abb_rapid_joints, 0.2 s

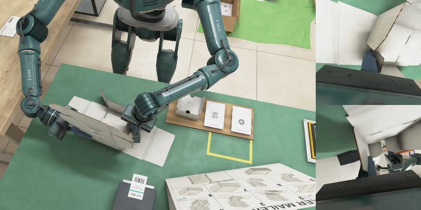R joints 65 24 -76 51 -36 56 -86, 612 -35 62, 11 93 -34, -99 15 8, 1. L joints 68 29 -72 79 80 -82 38, 533 102 23, 0 -26 -97, -14 -96 26, 0. Torso joints 361. Base. Camera 849 246 829, -47 -9 -88, -23 97 3
T_ROB_R: MoveAbsJ [65.3,24.3,-75.8,50.8,-36.3,55.6,-85.5], vmax, fine, tool0;
T_ROB_R: g_MoveTo 1.3;
T_ROB_L: MoveAbsJ [68.1,28.8,-72.3,79.1,80.1,-81.6,38.2], vmax, fine, tool0;
T_ROB_L: g_MoveTo 0.0;
Set_torso [360.8];
Set_base [0.0,0.0,0.0];

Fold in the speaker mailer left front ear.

T_ROB_R: MoveAbsJ [65.4,24.1,-75.8,50.6,-36.3,55.8,-85.6], vmax, fine, tool0;
T_ROB_R: g_MoveTo 0.0;
T_ROB_L: MoveAbsJ [67.6,26.9,-72.8,82.6,78.1,-81.4,43.7], vmax, fine, tool0;
T_ROB_L: g_MoveTo 0.8;
